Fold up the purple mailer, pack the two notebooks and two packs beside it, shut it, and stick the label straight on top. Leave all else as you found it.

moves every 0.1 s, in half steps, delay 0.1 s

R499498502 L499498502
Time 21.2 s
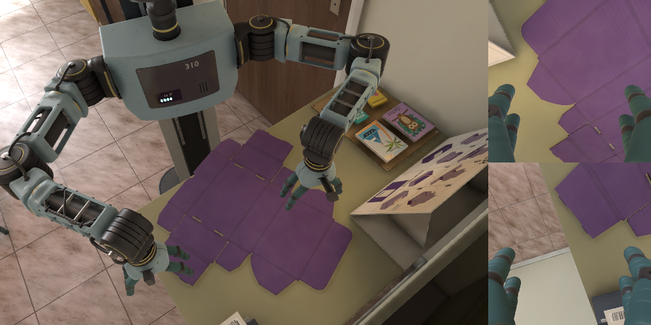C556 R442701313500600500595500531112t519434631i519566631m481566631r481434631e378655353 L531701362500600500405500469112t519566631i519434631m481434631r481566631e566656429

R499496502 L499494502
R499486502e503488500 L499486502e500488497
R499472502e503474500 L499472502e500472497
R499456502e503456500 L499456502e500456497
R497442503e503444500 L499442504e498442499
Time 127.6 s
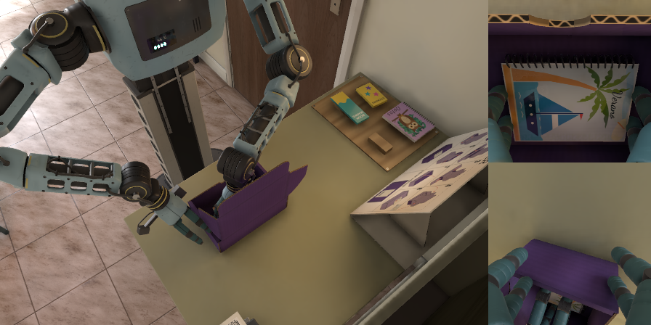C556 R455720350542590494438534571088t519448631i519552631m481552631r481448631e366632350 L486732367500600500582500558112t519571628i519429628m481429628r481572628e520665434

L498432506t500507495i500493495m500493495r500506495
L497404510i500493496r500506496
L505386531500496500500t500504498
L519386551500490500500
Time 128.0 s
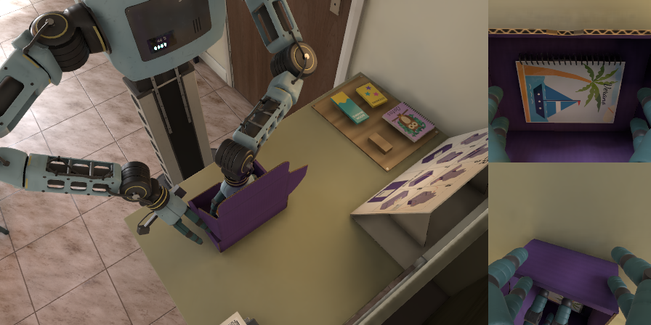C556 R455720350542590494438534571088t519448631i519552631m481552631r481449631e366632350 L486723367500600499582500558112t519577623i519424624m481423624r481577624e524663434

L554414575500478500500t500501500
L590452591503468500500t500501500
Rr500526500 L614480601503462500500
L626494605503460500500
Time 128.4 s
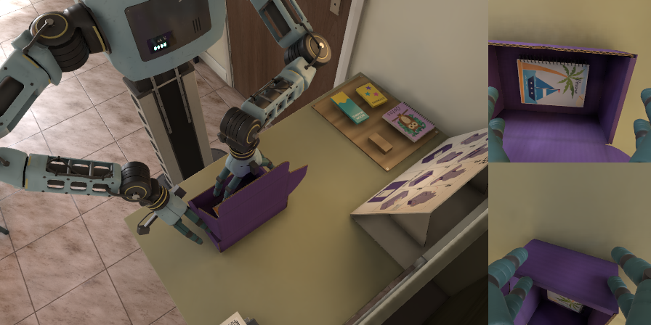C556 R455720350542590494438534571088t519448631i519552631m481552631r481448631e366632350 L492708377500600499576501565112t519579623i519421623m481421623r481579623e534662441

L631500606503458500500
L633502605503456500500
L635502599503454500500
L641504591503454500500
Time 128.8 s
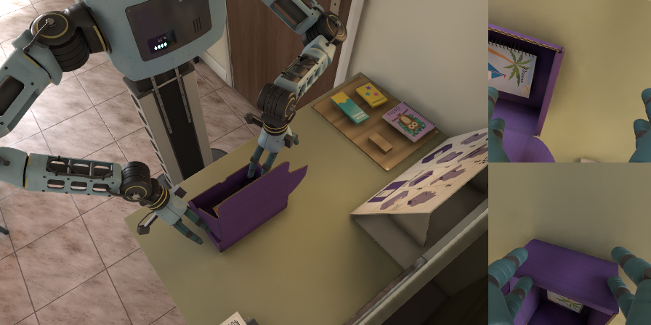C556 R455720350542590494438533571088t519448631i519552631m481552631r481448631e366632350 L512707393500600499559501581112t519580623i519421623m481421623r481579623e546661461

L646506582503452500500
L650506576501450498500
Rr500526500 L652508570501448498500
L654508564501446498500e519448576
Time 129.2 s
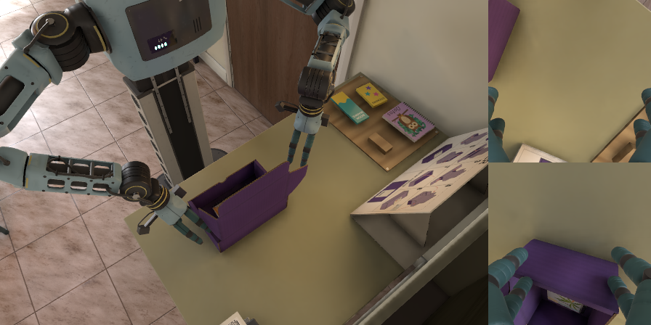C556 R455720350542591494438533571088t519448631i519552631m481552631r481448631e366632350 L535708407499600500536501593112t519580623i519421623m481421623r481579623e553656481

L655508559501446498500
L657508556501446498500
L656510555501446498500
Rr500525501 L656510555501446498500
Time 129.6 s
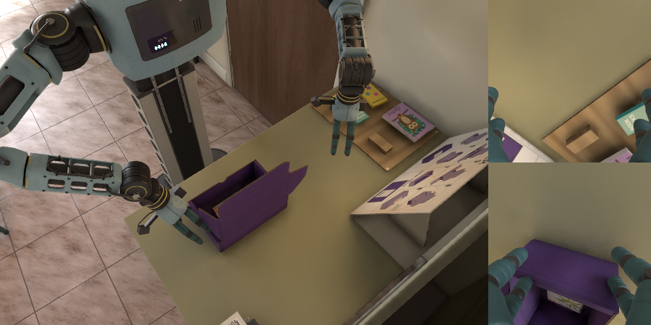C556 R455720350542591494438533571088t519448631i519552631m481552631r481448631e366632350 L560710416499600500507500600112t519580623i519421623m481421623r481579623e556648492

Rm500499500 L655510556500446497500
L655508556500446497500
L656508555500446497500
L654508554501446498500
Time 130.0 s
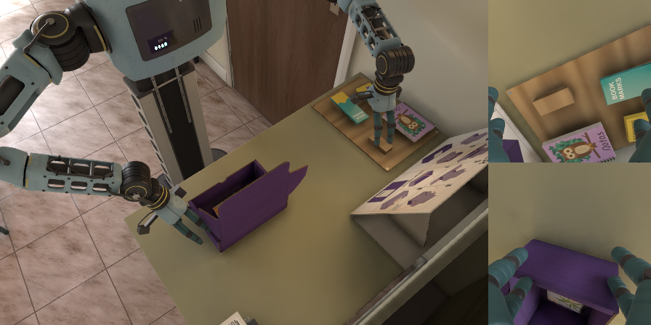C556 R455720350542591494438533571088t519448631i519552631m481552631r481448631e366632350 L585712425499600500477500597112t519580623i519421623m481421623r481579623e556645495

L654510554501446498500
L645510552501448498500
L603508539501462498500
hold
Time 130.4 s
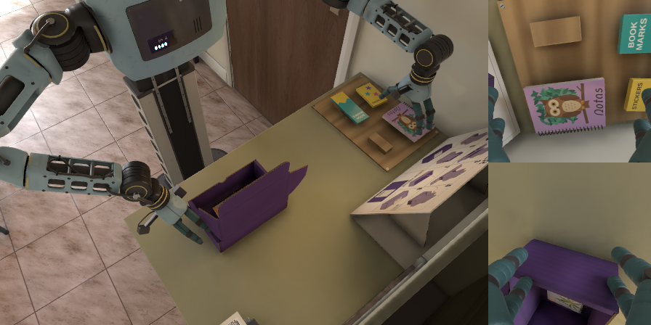C556 R455720350542591494438533571088t519448631i519552631m481552631r481448631e366632350 L610713434499600500449500586112t519580623i519421623m481421623r481579623e557646487

hold
hold
hold
Rm500500499
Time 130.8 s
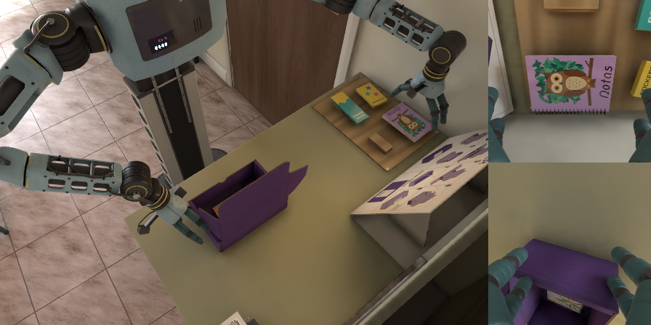C556 R455720351542591494438533571088t519448631i519552631m481552631r481448631e366632350 L617714437499600500441499581112t519580623i519421623m481421623r481579623e558646482

Rr500525502
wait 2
Rm500500501 L497498498
hold
Rr500525501
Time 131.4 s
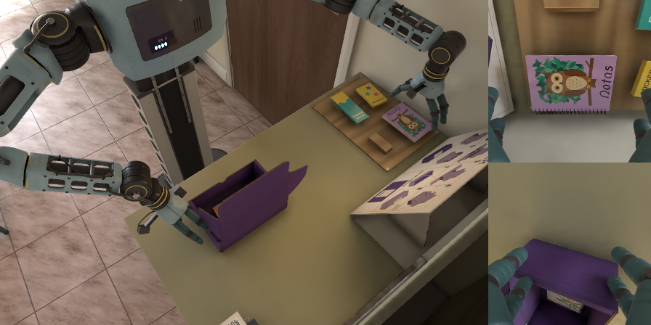C556 R455720351542591494438533571088t519448631i519552631m481552630r481448631e366632350 L617714437500600500442499581112t519580623i519421623m481421623r481579623e558646482

hold
hold
L493524500
L489548502
L489564502500498500500
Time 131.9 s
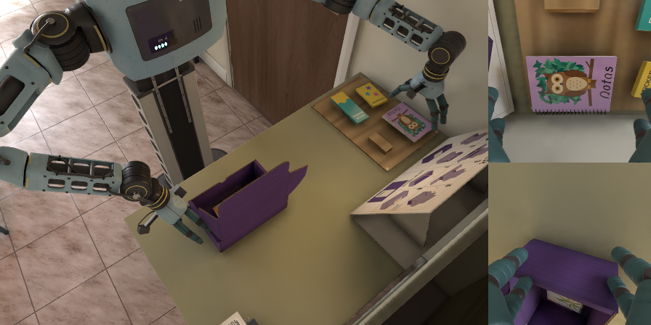C556 R455720351542591494438533571088t519448631i519552631m481552631r481448631e366632350 L617714436500600500442499581112t519580623i519421623m481421623r481579623e557646482

L492564501
L496558499
L497550500
L497534500
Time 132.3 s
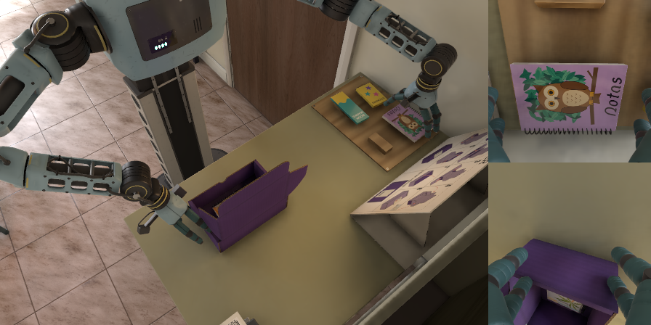C556 R455720351542591494438533571088t519448631i519552631m481552631r481448631e366632350 L616724437499600500441499581112t519580623i519421623m481421623r481579623e556650480

Rr500524501
Rm500501499
hold
hold
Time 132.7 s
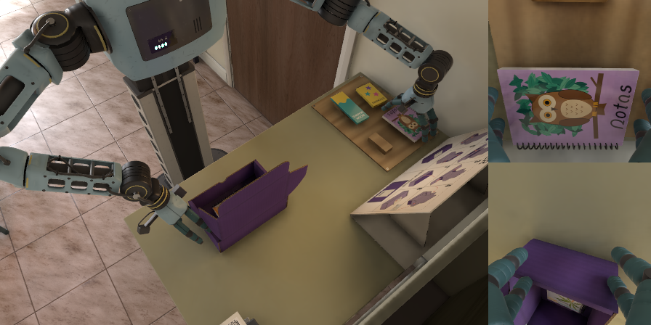C556 R455720351542591494438533571088t519448631i519552631m481552631r481448631e366632350 L616729437499600500441499581112t519580623i519421623m481421623r481579623e555651478

Lt500493504i500506504m500505504r500494504
Rm500500501 L498498499t500487508i500512508m500511508r500488508
L498496499i500512507m500512507r500488507
L498492499t500499501i500504502m500504502r500496502
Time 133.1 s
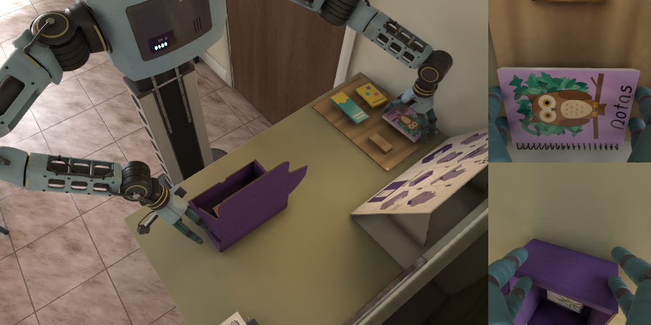C556 R455720351542591494438533571088t519448631i519552631m481553631r481448631e366632350 L616729437499600500441499581112t519572628i519427627m481426627r481573627e555651478

L497480500t500497501i500507503m500507503r500494502
L494458498t500493502i500513504m500512504r500489504
Rm500499500 L486422492t500492503r500487505e511470543
L472392484500504500500r500488504
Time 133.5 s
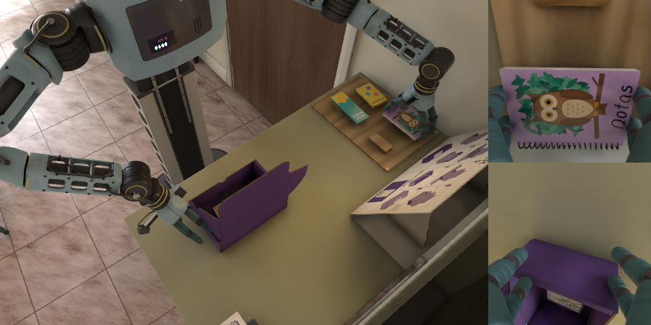C556 R455720351542591494438533571088t519448631i519552631m481553631r481448631e366632350 L615725436500600500441499581112t519571628i519429628m481428628r481572628e556651479

L439394472500516500500
Rr500524500 L401416462500532500500
Rm500500499 L367448452500546500500
L345474448502554501500
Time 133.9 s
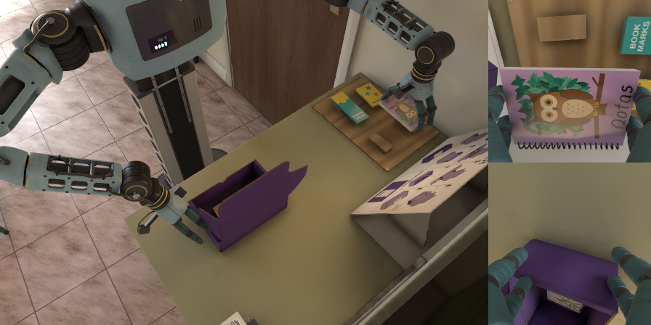C556 R455720351542591494438533571088t519448631i519552631m481552631r481448631e366632350 L606709432501600500449500586112t519571628i519429628m481428628r481571628e557645489

L334490445500558503500
Rr500524501 L330496445500560503500
L328500443500562503500
Rm500500501 L329500442500562503500e497520480
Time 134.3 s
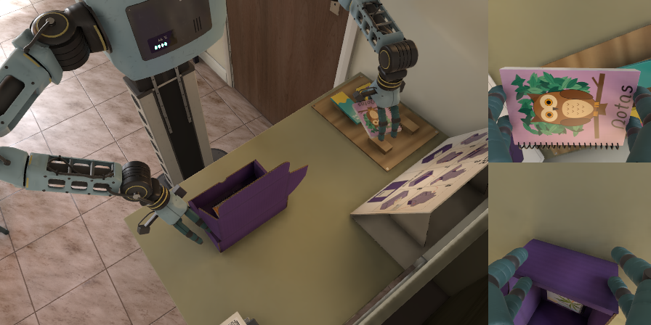C556 R455720351542591494438533571088t519448631i519552631m481552630r481448631e366632350 L580707423501600501478500598112t519571628i519429628m481428628r481571628e556644495

L329500442500562503500
L331498443500562503500
L331498440500562503500
Rr500524502 L332500438500562503500
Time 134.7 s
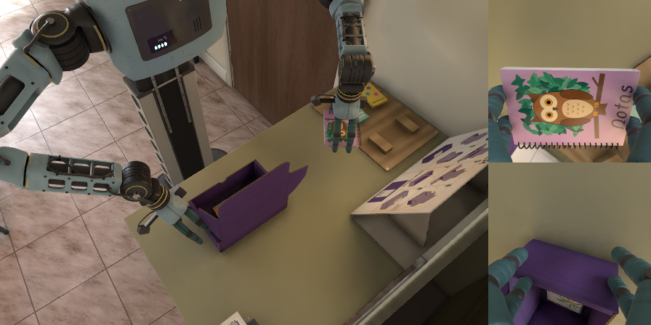C556 R455720351542591494438533571088t519448631i519552631m481553631r481448631e366632350 L554707414501600501512499599112t519571628i519429628m481428628r481571628e556648491

L335500431499560502500
L340498424499560502500
L346498416499560502500
L351498408499558502500
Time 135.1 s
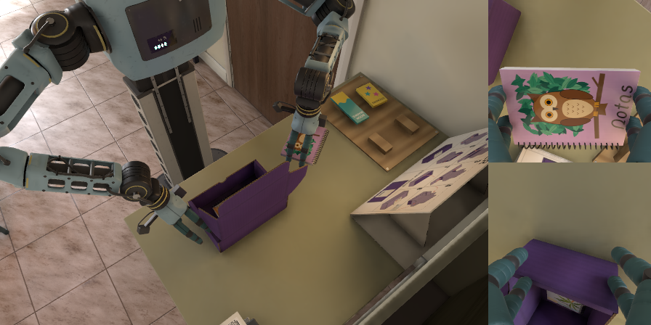C556 R455720351542591494438533571088t519448631i519552631m481552631r481448631e366632350 L528708403501600501544499590112t519571628i519429628m481428628r481571628e552657477

L356498402499558502500
L360498397499556502500
L365500396499552502500
L374504395499544502500
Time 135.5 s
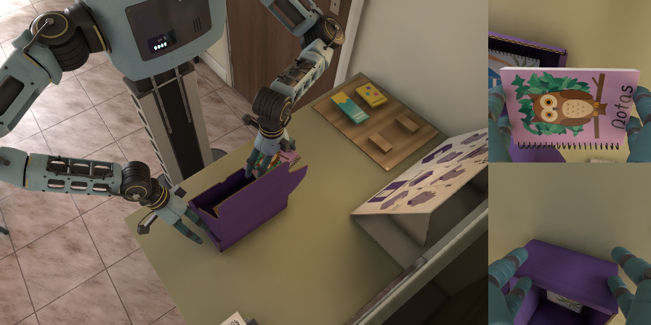C556 R455720351542591494438533571088t519448631i519552631m481552631r481448631e366632350 L505708387500600501570499571112t519571628i519429628m481428628r481571628e543662455

L387510400497532500500
L406514409t500492503m500510504r500487505
L437512437497508500500
hold
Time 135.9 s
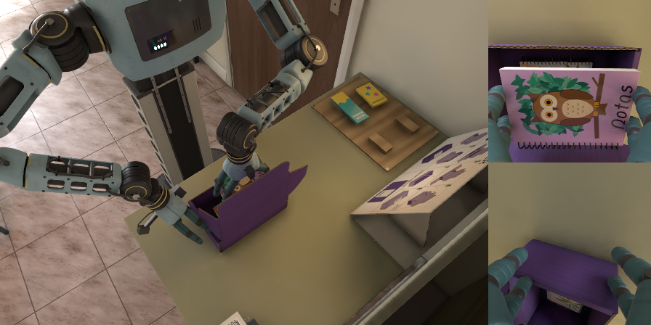C556 R455720351542591494438533571088t519448631i519552631m481552631r481448631e366632350 L487709371501600501581499558112t519571628i519429628m481428628r481571628e529661437

L489504487
hold
hold
hold
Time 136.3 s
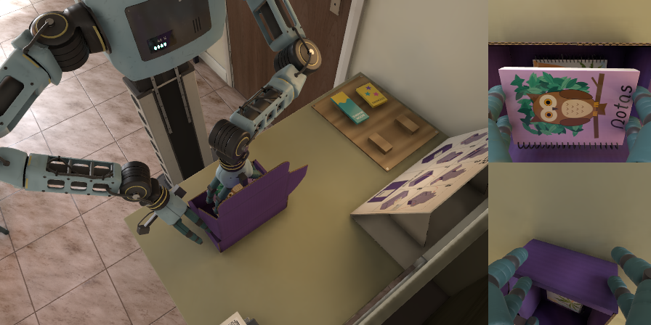C556 R455720351542591494438533571088t519448631i519552631m481552631r481448631e366632350 L484710369500600500582500558112t519571628i519428627m481428627r481571628e525661433

hold
Rr500525502
L503500502
hold
L503500502
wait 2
L508516496
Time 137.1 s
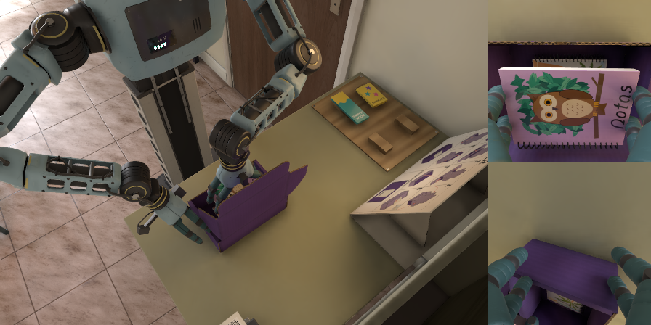C556 R455720351542591494438533571088t519448631i519552631m481552631r481448631e366632350 L485710369500600500582500558112t519571628i519428627m481428627r481571628e525661433

Rr500525501 L512536491
L513558489
L510572490
L508578493
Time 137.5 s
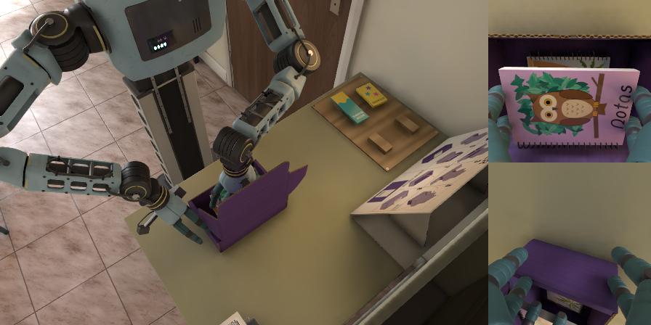C556 R455720351542591494438533571088t519448631i519552631m481552631r481448631e366632350 L486716367500600500582500558112t519571628i519428627m481428627r481571628e525662433

L505576496
L503564500e489510502
L502546501
L502526501
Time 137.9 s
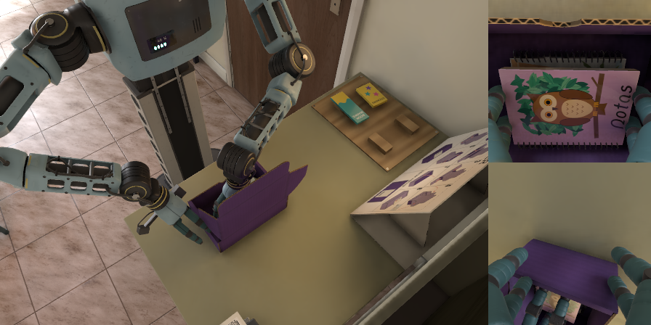C556 R455720351542590494438533571088t519448631i519552631m481552631r481448631e366632350 L487728366500600500582500558112t519571628i519428627m481428627r481571628e522664434

hold
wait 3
L500498500t500497501i500506503m500505502r500494502
L500494500t500499500i500500501m500499500r500499500
L500480500t500502499i500498499m500498499r500502499
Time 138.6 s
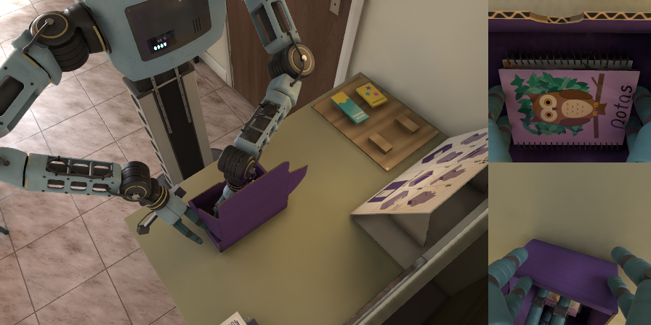C556 R455720351542590494438533571088t519448631i519552631m481552631r481448631e366632350 L487730367500600500582500558112t519571628i519428627m481428627r481571628e521664434

Rr500525500 L499460504t500504497i500496497m500496497r500504497
L496424509t500508495i500493495m500494495r500508495
L495396521500496500500t500508495r500508495
L516392546500486500500i500496497
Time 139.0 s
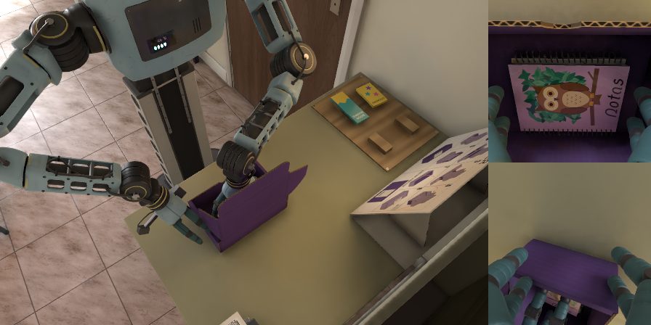C556 R455720350542590494438533571088t519448631i519552631m481552631r481448631e366632350 L486724367500600500582500558112t519575625i519424625m481424625r481574626e523663434

Rr500524501 L544410575501472498500
L581444599501458498500
L607476611503448500500m500499500
L621496619502442501500i500499500
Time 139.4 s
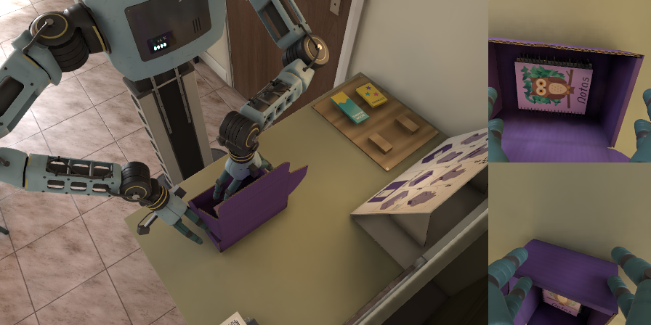C556 R455720350542590494438533571088t519448631i519552631m481552631r481448631e366632350 L491709376500600499574500567112t519580622i519420622m481420622r481580622e533662441

L629506622503438500500
L630510623503438500500
L630510623503438500500
L630510623503438500500
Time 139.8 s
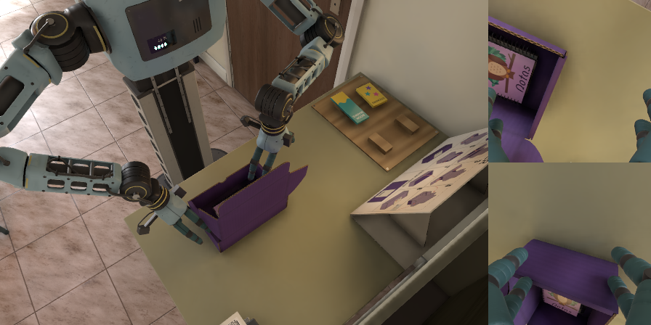C556 R455720350542591494438533571088t519448631i519552631m481552631r481448631e366632350 L511709395500600499549501587112t519581622i519419622m481419622r481580622e545663463

L630510623503438500500e543438651
L629510622503438500500
L630510620501438498500
L628508619501438498500
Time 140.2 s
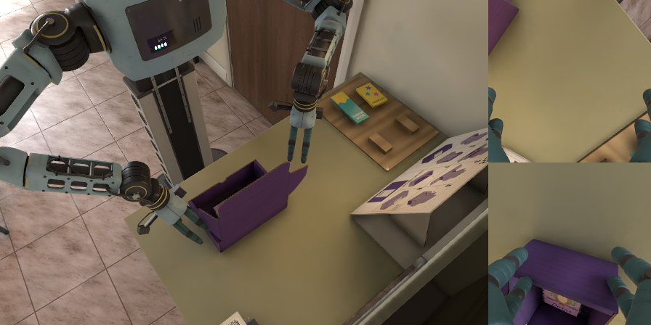C556 R455720351542591494438533571088t519448631i519552631m481552631r481448631e366632350 L532711414500600499516501599112t519581622i519419622m481419622r481580622e553655488

L628508619501438498500
L628506619503438500500
L628506619503438500500
Rr500524502 L628506619501440498500
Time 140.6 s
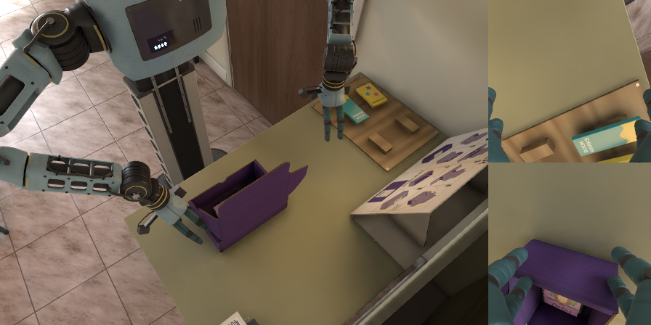C556 R455720351542591494438533571088t519448631i519552631m481552631r481448631e366632350 L552713433500600500482500598112t519581622i519419622m481419622r481580622e554639507

L623506613501442498500
L590504584500458497500
Rm500499499
L519498519
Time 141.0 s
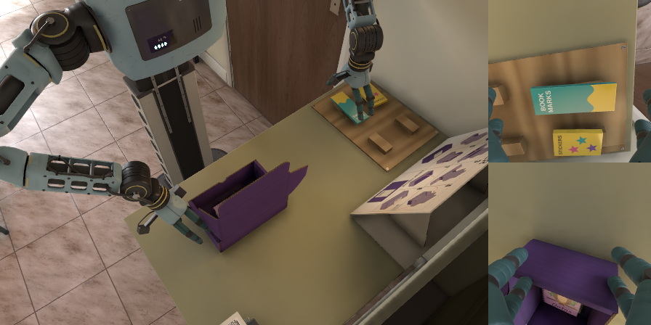C556 R455720351542591494438533571088t519448631i519552631m481552631r481448631e366632350 L573714452500600500451500587112t519581622i519419622m481419622r481580622e552622516

hold
hold
hold
hold
hold
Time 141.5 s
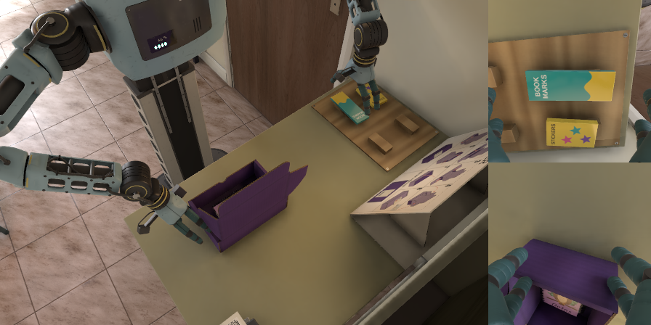C556 R455720351542591494438533571088t519448631i519552631m481551630r481448631e366632350 L574714453500600500449500586112t519581622i519419622m481419622r481580622e552621516

Rm500501501 L497500498
hold
L497500498
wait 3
L496524499
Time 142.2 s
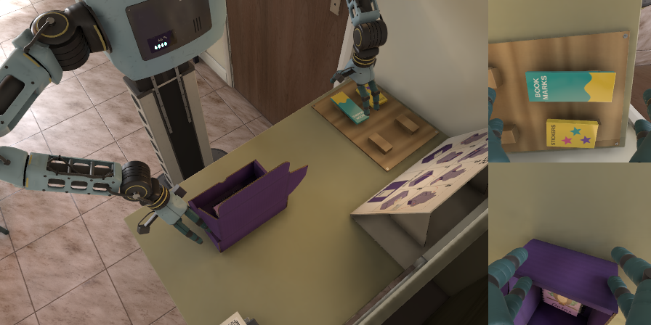C556 R455720351542591494438533571088t519448631i519552631m481552631r481448631e366632350 L574714453500600500449500586112t519581622i519419622m481419622r481580622e552621516

L494548501502498501500
Rr500525501 L494564501
L496564502
L497558500
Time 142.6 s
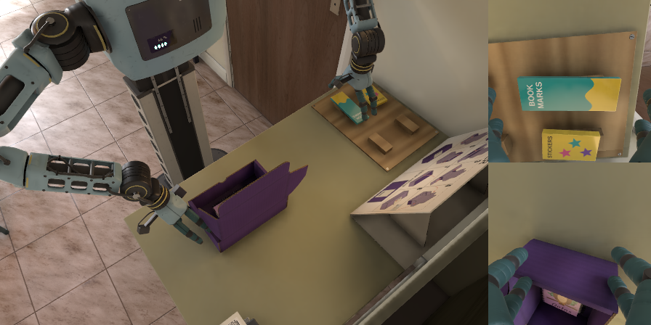C556 R455720351542591494438533571088t519448631i519552631m481552631r481448631e366632350 L573721453500600501448499586112t519581622i519419622m481419622r481580622e552625515

L497550500
L498534499
hold
hold
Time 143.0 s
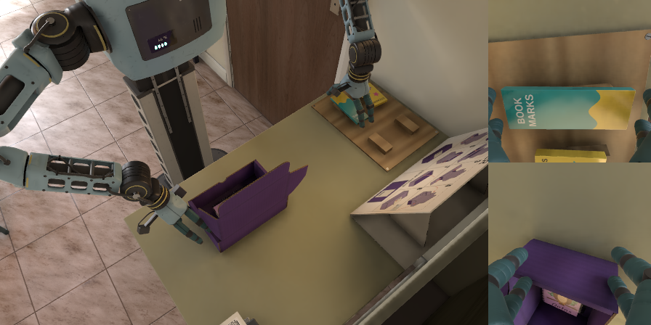C556 R455720351542591494438533571088t519448631i519552631m481552631r481448631e366632350 L573729453500600501448499586112t519581622i519419622m481419622r481580622e553631513

Rm500499499
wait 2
Lt500488508i500510506m500513508r500488508
L498496499
Rm500501501 Lt500493504i500507504m500506504r500494504
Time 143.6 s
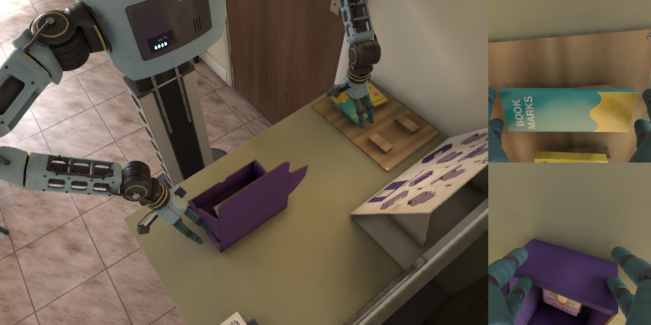C556 R455720351542591494438533571088t519448631i519552631m481552630r481448631e366632350 L573729453500600501448499586112t519579623i519420623m481421623r481579623e553632513

L498494499t500499500i500506503m500505502r500497501
L498480499t500497501i500511505m500511504r500492503
L497458498t500494502i500514505m500513505r500488504
L489420492i500512505
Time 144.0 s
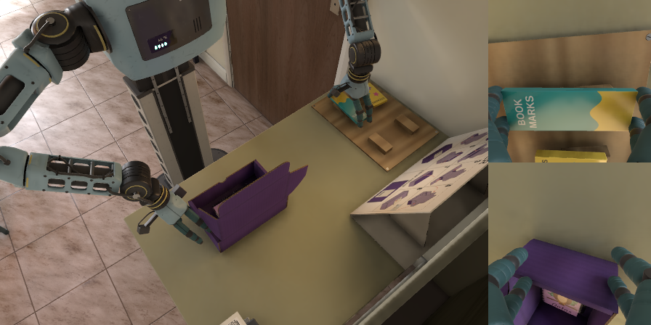C556 R455720351542591494438533571088t519448631i519552631m481552631r481448631e366632350 L573728453500600501448499586112t519574626i519426626m481426626r481575626e553631513

L474392481500504500500t500493503i500510504m500510504
Rm500499500 L448394457500518500500
L419416431500536500500
Rm500499499 L395448406500552500500
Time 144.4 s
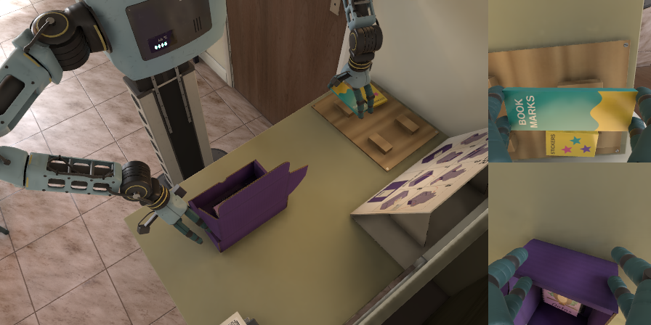C556 R455720351542591494438533571088t519448631i519552631m481552631r481448631e366632350 L570714450500600500451500587112t519574626i519427627m481427627r481574626e552623515

L382474391500564500500
L376490382499568502500e512624419
L374494378499570502500
L372496376500570500500
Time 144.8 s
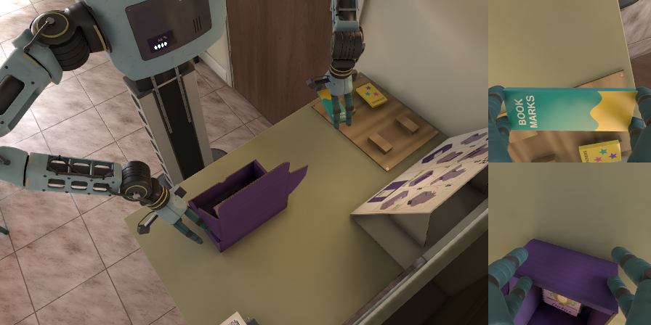C556 R455720351542591494438533571088t519448631i519552631m481552631r481448631e366632350 L552708435500600501480499598112t519574626i519427627m481427627r481574626e554636509

Rm500501501 L370498377500572500500
L370498377498572499500
L368498378497572500500
L370498380497570500500
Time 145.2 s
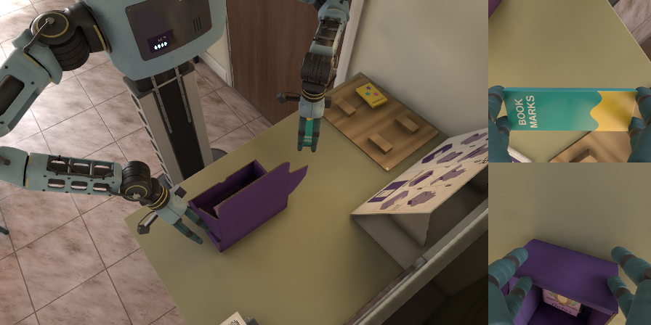C556 R455720351542591494438533571088t519448631i519552631m481552631r481448631e366632350 L532708415500600501519499598112t519574626i519427627m481427627r481573626e553655488

L370498380499570502500
L370498380499570502500
L370498380497570500500
Rr500524501 L375500383497566500500
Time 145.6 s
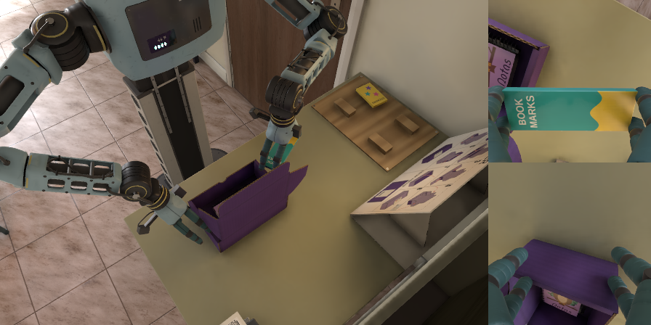C556 R455720351542591494438533571088t519448631i519552631m481553631r481448631e366632350 L512708395500600501555499583112t519574626i519427627m481427627r481573626e545663463

L380504387497556500500
L391510395497540500500
L407514407t500493503i500509504r500488505
L437512434497510500500
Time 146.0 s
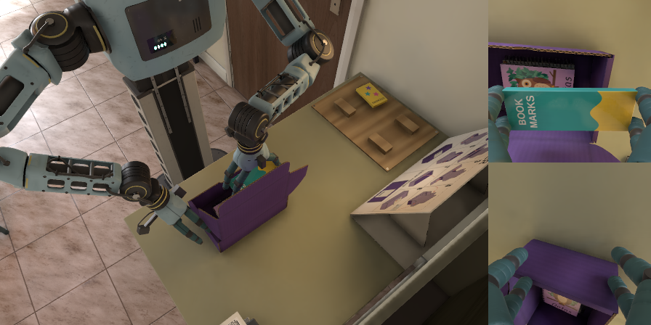C556 R455720350542591494438533571088t519448631i519552631m481553631r481448631e366632350 L492708377501600501579499561112t519574626i519427627m481427627r481573626e533662441

hold
hold
hold
hold
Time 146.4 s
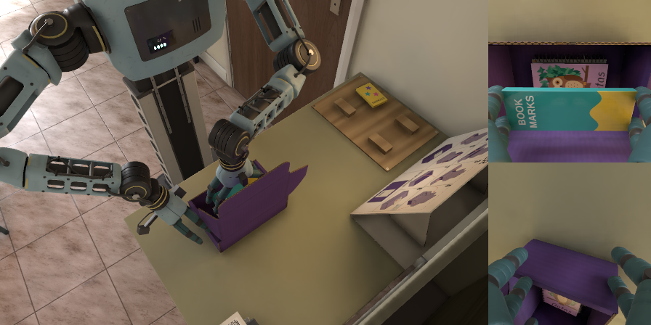C556 R455720350542591494438533571088t519448631i519552631m481553631r481448631e366632350 L485710369501600500582499557112t519573627i519426626m481427626r481573627e525661433

hold
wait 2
L503500502
hold
hold
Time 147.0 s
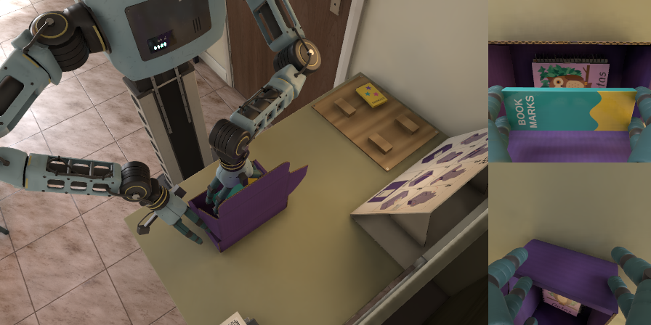C556 R455720350542591494438533571088t519448631i519552631m481553631r481448631e366632350 L485710368500600499582500558112t519573627i519426626m481427626r481573627e525661433

hold
L506524499
L508548496
L509576494
L506588495
